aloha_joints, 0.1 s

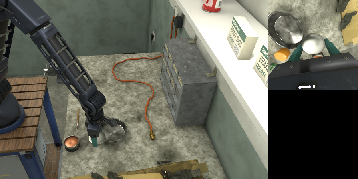R joints 15 20 -13 125 7 35 -19, 630 -326 100, 1 0 -100, -26 -97 0, 76. Camera 680 -1052 1028, 11 74 -66, 99 -13 3
[0.270, 0.347, -0.224, 2.188, 0.130, 0.612, -0.326, 0.69]

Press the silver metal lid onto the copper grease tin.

[0.277, 0.262, -0.238, 2.322, 0.111, 0.565, -0.339, 0.60]
